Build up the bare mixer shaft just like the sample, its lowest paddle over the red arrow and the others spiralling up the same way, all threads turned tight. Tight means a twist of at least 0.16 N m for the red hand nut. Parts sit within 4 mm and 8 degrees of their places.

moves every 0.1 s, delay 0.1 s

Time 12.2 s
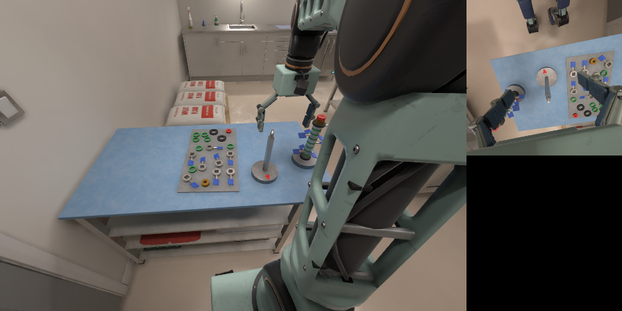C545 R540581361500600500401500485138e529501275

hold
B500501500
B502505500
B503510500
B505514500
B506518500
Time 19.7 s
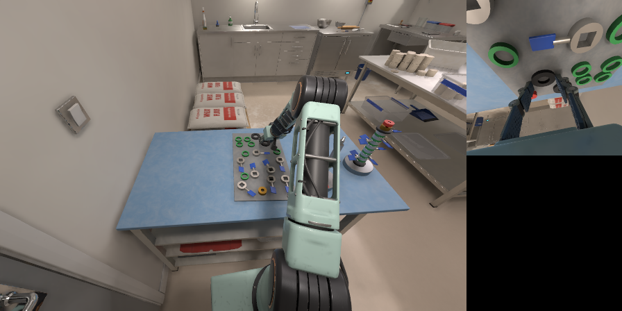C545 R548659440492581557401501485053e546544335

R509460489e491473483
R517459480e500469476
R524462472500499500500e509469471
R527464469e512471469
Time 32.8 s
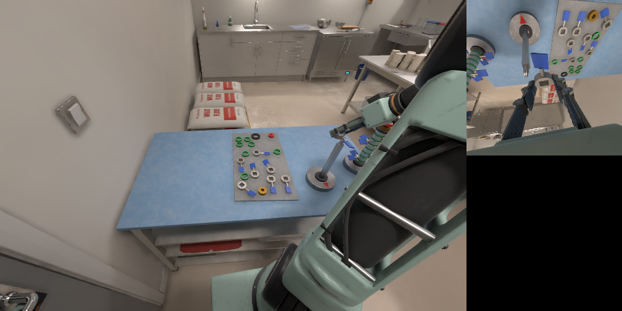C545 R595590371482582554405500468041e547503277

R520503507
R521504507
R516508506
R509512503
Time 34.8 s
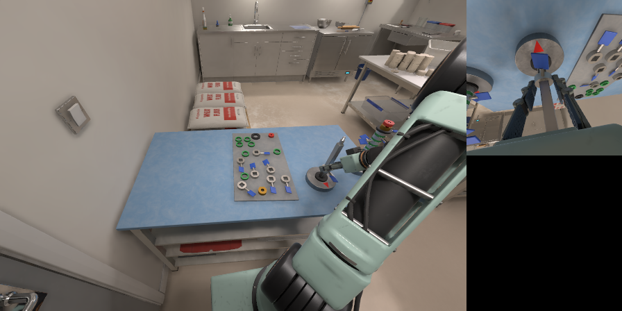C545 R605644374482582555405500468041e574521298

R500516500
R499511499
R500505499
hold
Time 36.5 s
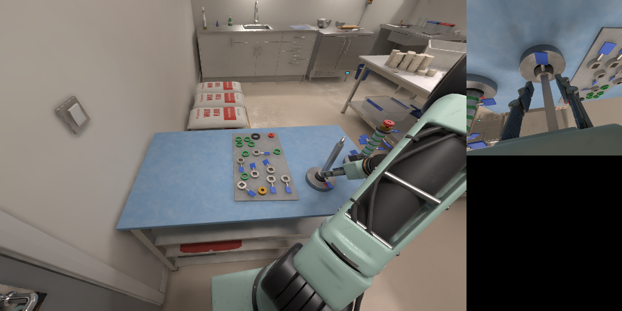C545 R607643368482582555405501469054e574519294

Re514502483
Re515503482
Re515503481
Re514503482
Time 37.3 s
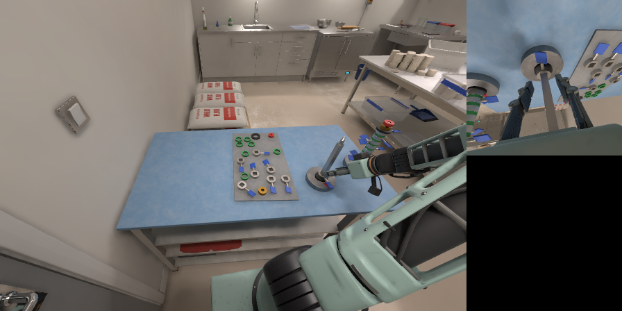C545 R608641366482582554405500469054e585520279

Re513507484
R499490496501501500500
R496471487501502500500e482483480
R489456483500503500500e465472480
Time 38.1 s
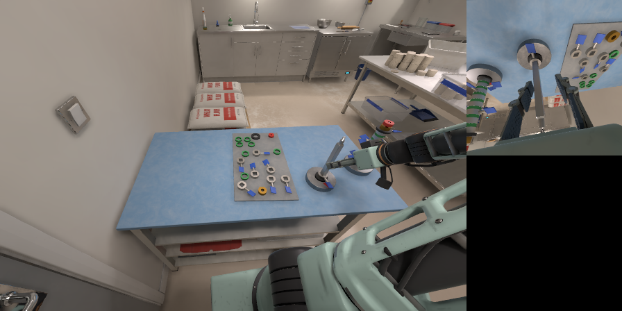C545 R600619360486582556403500475054e569508265

R472453493500505501500
R471455496500505501500
R467459501500505501500
R465470509500505501500
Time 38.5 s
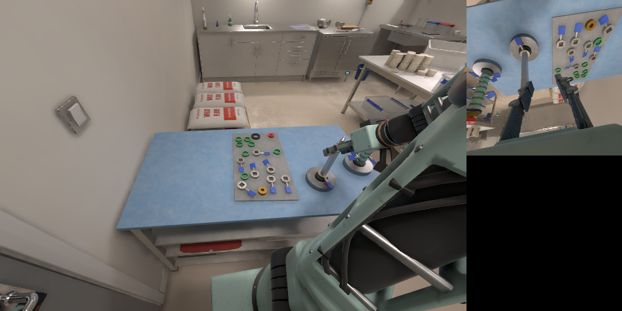C545 R588599357491582556401500485054e537500265

R464488520500504501500
R465506529500502501500
R470521535
R473529537
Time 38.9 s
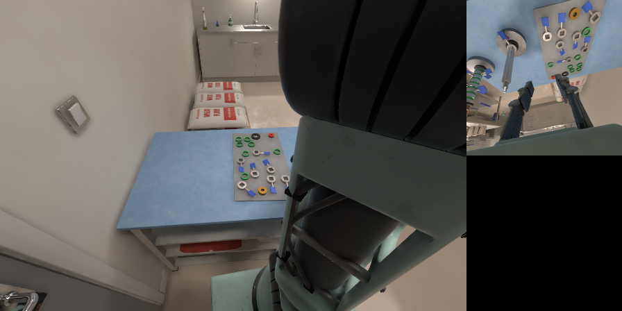C545 R573593364495583556400500491054e521501267

R475531537501501500500
R475529537501501500500
R475527537e554511523
R475529537e537513535
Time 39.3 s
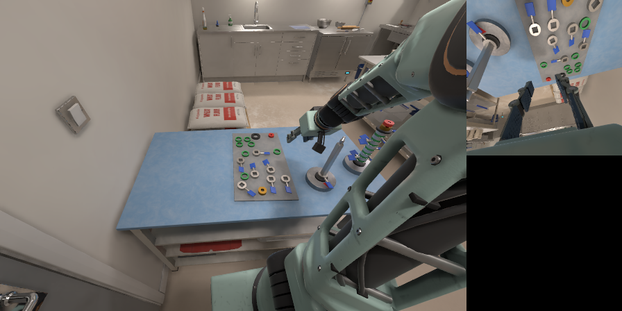C545 R562606379495583556400500492054e544501269

R474531536501500501500e521514542
R474532536e509515546
R475532536e497516548
R476532535e487516548
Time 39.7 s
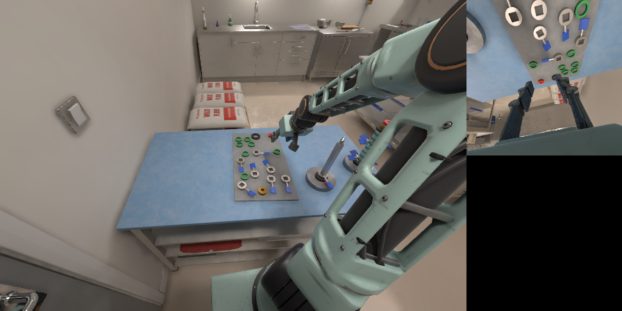C545 R552618393495583556400499492054e555508287

R475532535e480518548
R475532536e476520547
R476532536501501499500e474523545
R476533537
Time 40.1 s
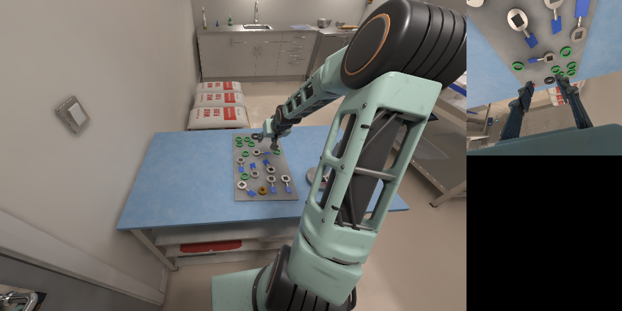C545 R540633411494582556400499492054e549516307

R477532536
R479528532500501499500
R485521523
R491513515
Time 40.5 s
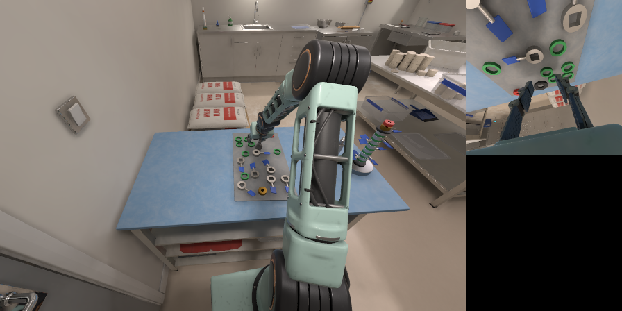C545 R529647426495583556400499493054e538528324

R497506508
hold
hold
hold
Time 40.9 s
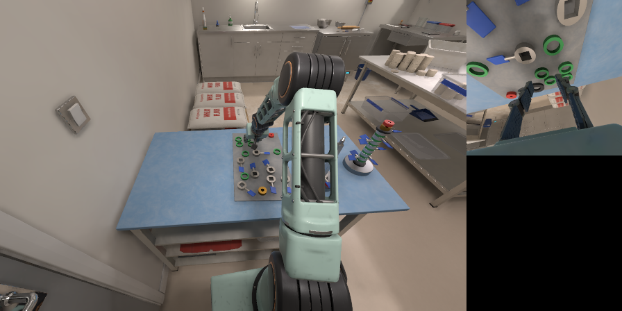C545 R526650430496582556400500493054e535532328

hold
R501504503
R501509506
R502515509
R502517511
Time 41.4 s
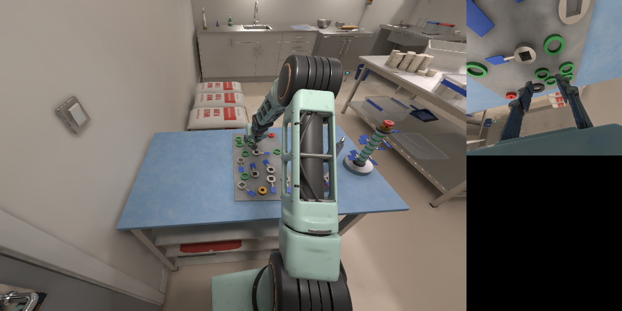C545 R526652432496582557400500493054e535533330

R502516510
R501513508
R500508506
R499506504
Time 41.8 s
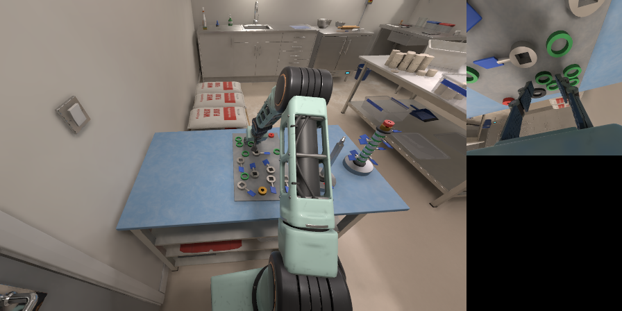C545 R527659436496583556400500493054e536540334

R500504502
hold
hold
R500499500501500500480
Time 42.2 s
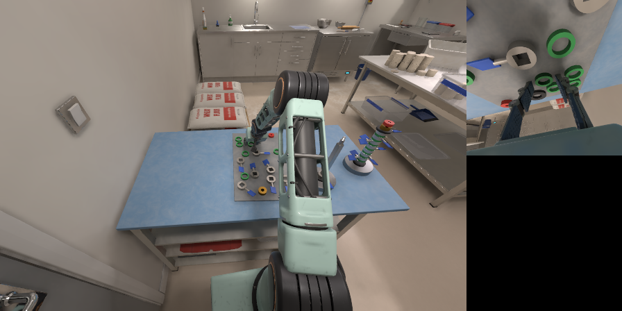C545 R527661437496582557400500493054e535541335

hold
hold
hold
hold
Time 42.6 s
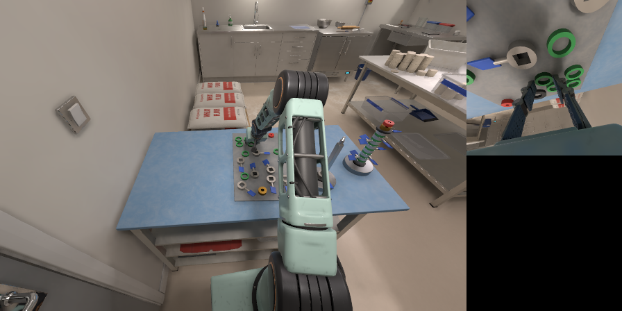C545 R527661437496582557400500493040e535541335

hold
R499499500
R500493500500500500490
R500485500
R501471499
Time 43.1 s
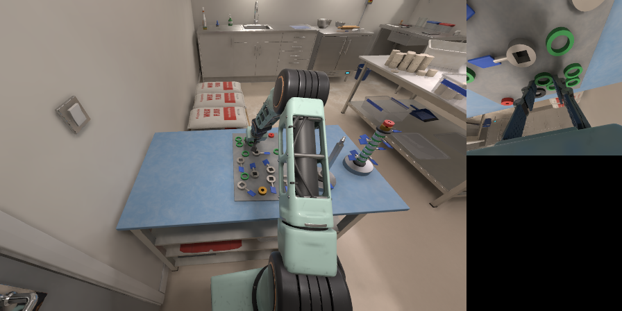C545 R527659437496582557400500493040e535540335

R503459498499502500500
R509454493499505500500
R515454488500507500500
R522458482500511500500
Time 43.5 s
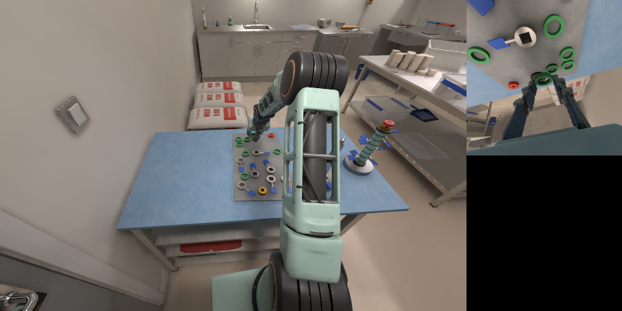C545 R529643436498582557400500497040e536531328

R527463477500514500500
R530465475500515500500
R531467474499515500500
R533470474499516499500
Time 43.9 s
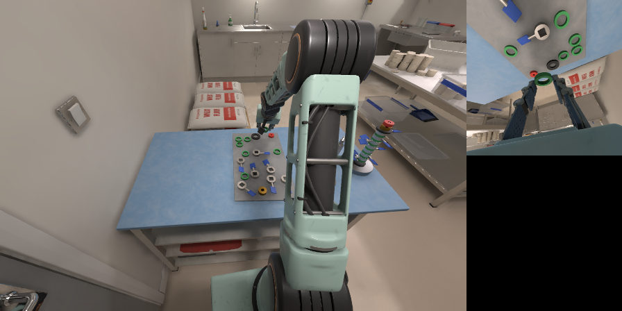C545 R542624425510582557402499519040e533519315

R534472473499516499500
R535473471499517500500
R537476470500517500500
R537479470500516499500
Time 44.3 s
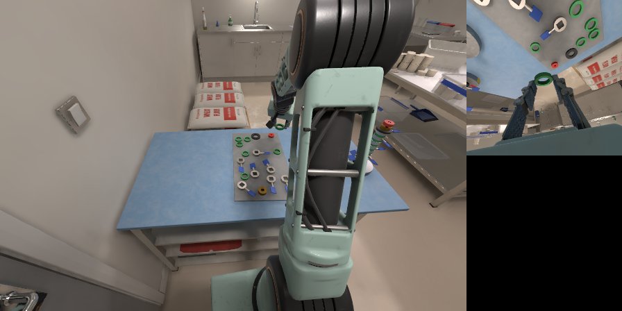C545 R554613414522582553408499539040e529511303

R538481470499515499500
R538482470499516500500
R538482470499516500500
R538482470500515499500
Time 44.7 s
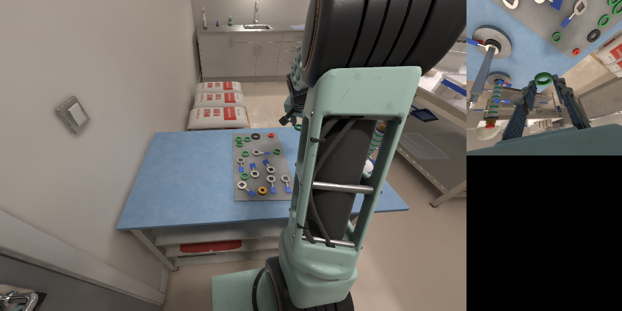C545 R571604400534582546420499560040e529506293

R538482470500516499500
R538482470500516500500
R538482470499515500500
R536483471499515500500
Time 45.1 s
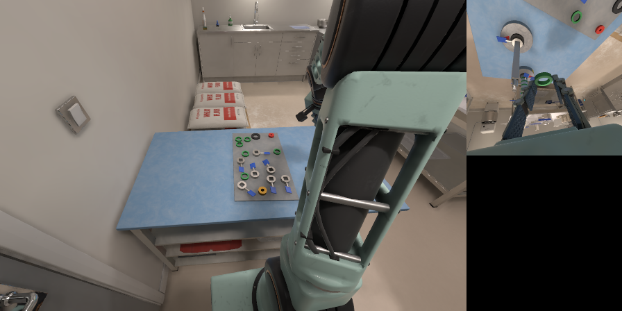C545 R590595385545582536438499579040e531504285

R533484474500514499500
R525488481500510499500
R516493488499506500500
R507497495499503500500
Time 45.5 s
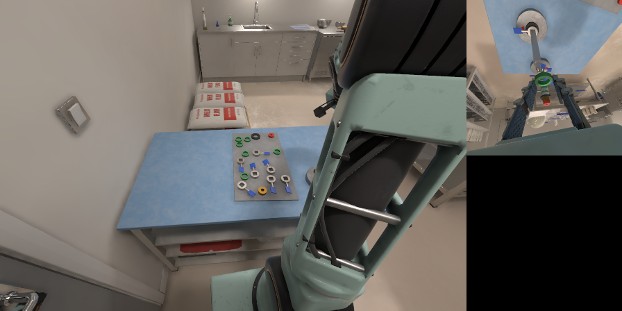C545 R602589375550582527453500588040e532503282

hold
hold
hold
R500505500
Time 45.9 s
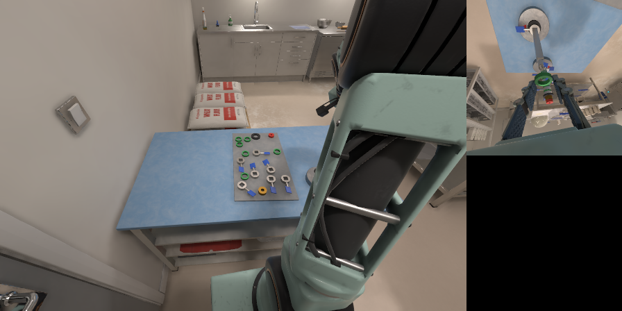C545 R604589375551582526454500589040e532503282

R500510500
R500514500
R500515500
R499515500501500499500
